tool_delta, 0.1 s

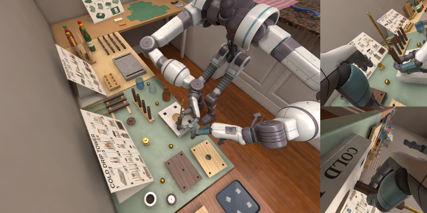R 87 770 415, -80 21 -56, 57 0 -82, 13, tips 22 41 153, 30 73 154, 6 74 154. L 199 682 290, -34 94 6, 92 34 -20, 119, tips 22 14 152, 30 -130 154, 6 -130 154. Base. Camera 861, -3 82 58, 100 4 0

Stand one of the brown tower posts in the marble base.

R514500503500500500487t501517494i500489496m500494498 L500500500i500500500m500500500 B500500500
